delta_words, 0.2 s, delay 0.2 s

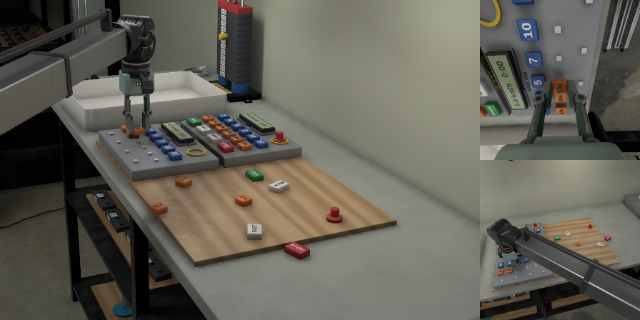R -231 535 1587, 0 100 0, -90 0 -43, 26. Base. Camera 618, 1 36 93, 100 -3 0

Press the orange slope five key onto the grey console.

R down 13 close 26 B500500500
